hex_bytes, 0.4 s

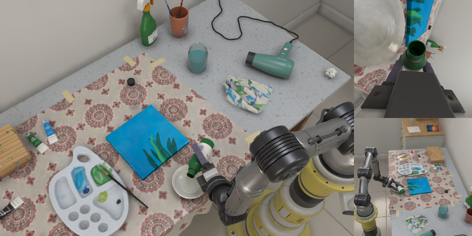R 52 867 415, -30 40 86, -33 -90 30, 45. Camera 937, -1 85 53, 100 1 0

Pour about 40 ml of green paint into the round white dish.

7E68917C168671567381D
